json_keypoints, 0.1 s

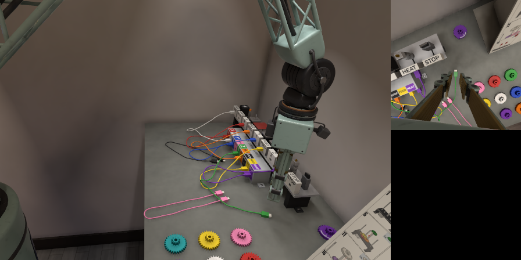R 608 -480 104, 0 0 -100, -97 -24 0, 26. Base. Camera -18 -588 573, 75 48 -45, 56 -82 8
{"arm": {"points": [607.6, -479.6, 224.2, 630.0, -474.4, 104.2, 585.4, -485.3, 104.2]}, "base": [0.0, 0.0, 0.000]}

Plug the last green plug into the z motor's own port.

{"arm": {"points": [602.2, -466.3, 195.2, 624.0, -459.0, 75.3, 580.7, -474.0, 75.2]}}
